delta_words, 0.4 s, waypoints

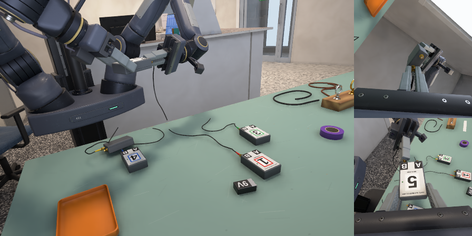R -140 85 539, 50 66 56, 75 0 -66, 54. L -90 90 622, -66 0 -75, 38 -86 -33, 7. Camera 362, -4 40 92, 100 9 0

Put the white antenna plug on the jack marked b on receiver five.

R right 0 tipaway 0 close 10 L left 2 near 3 close 7
